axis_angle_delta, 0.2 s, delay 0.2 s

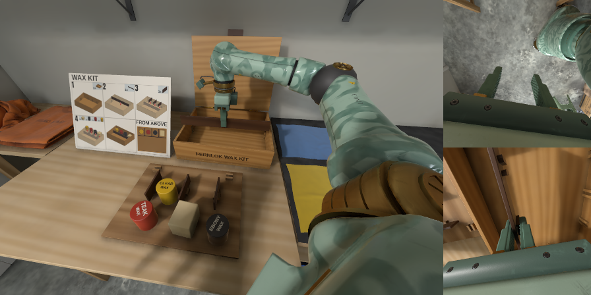R 542 -437 129, -2 0 -100, 58 -81 -1, 11. L 378 240 238, -1 0 -100, -94 -34 0, 54. Base. Head -46 40. Camera 192 -61 436, 53 -55 -64, -72 -70 0

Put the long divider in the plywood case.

right position: 2.9 -4.8 -0.7; rotation: -0.69 -0.72 -0.11 0.4; gripper: 0.0
left position: 0.0 0.0 0.0
base: 0.0 0.0 0.0
head: -0.1 0.2
